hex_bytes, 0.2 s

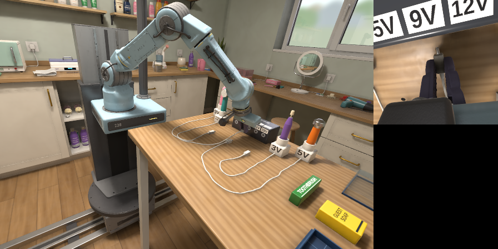R 270 324 695, 32 92 23, 58 0 -81, 11. Base. Camera 366, 3 42 90, 100 -8 0

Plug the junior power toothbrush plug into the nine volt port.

81F7FC809800800800FFC800800800
